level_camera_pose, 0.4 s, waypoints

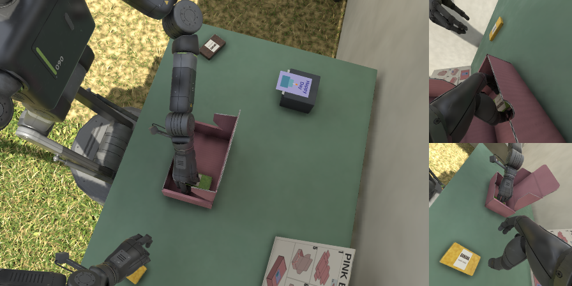R -184 1013 21, 12 99 -8, 58 0 81, 70, tips 15 4 125, 24 89 125, 6 89 125, -10 40 66, -21 39 60. L -40 1132 268, 36 93 -10, 27 0 96, 47, tips 15 -15 124, 24 -76 125, 7 -77 125, -10 -41 59, -22 -41 54. Base. Camera 1153, 3 94 33, 100 -3 0
R454753255512599492558500581070t500500500i500500500m500500500r500500500l500500500 L490783317536593490527500596047t500500500i500500500m500500500r500500500l500500500 B500500500

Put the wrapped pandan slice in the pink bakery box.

R441769250529594481557500582070 L490780317536593490527500596058t500504500i500493500m500494500r500500502l500500503
